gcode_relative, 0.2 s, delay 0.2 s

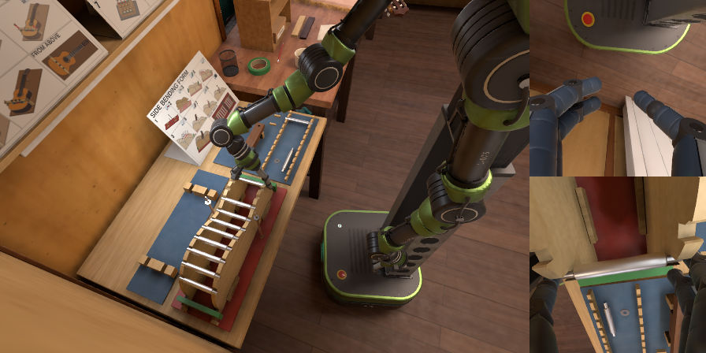R 531 12 932, -1 0 -100, 93 -36 -1, 123, tips 0 -72 147, 12 74 147, -12 62 151. L 35 221 660, 0 0 -100, -100 0 0, 34, tips 0 26 146, 12 -25 147, -12 -25 147. Base. Camera 336 603 1846, 14 -55 -83, -99 -9 -10

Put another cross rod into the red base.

T1 G91 G1 X-6.9 Y-17.9 Z10.4 A1.4 B-3.5 C-3.8 S108.8
T1 M100 (thumb) 0.0 9.0 -1.1
T1 M100 (index) 0.0 -9.9 0.0
T1 M100 (middle) 0.0 -4.5 -2.0
T2 G91 G1 X0.0 Y0.0 Z0.0 A0.0 B0.0 C0.0 S34.1
